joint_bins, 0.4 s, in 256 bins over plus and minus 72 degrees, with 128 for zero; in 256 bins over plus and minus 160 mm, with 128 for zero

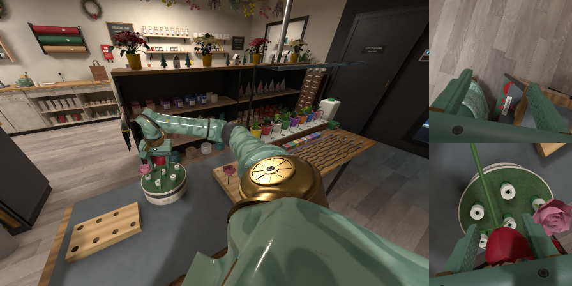R joints 66 63 -56 96 -146 117 46, 484 -409 210, 10 -4 -99, 84 54 6, 55. L joints -21 147 35 132 -94 80 105, 364 256 332, 18 30 -94, 85 -52 0, 71. Torso joints 408. Base. Head -66 32. Camera 81 -81 617, 35 -77 -54, -91 -41 0

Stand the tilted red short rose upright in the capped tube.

130 131 125 135 128 122 109 126 128 128 128 128 128 128 128 164 128 128 128 128 128 128
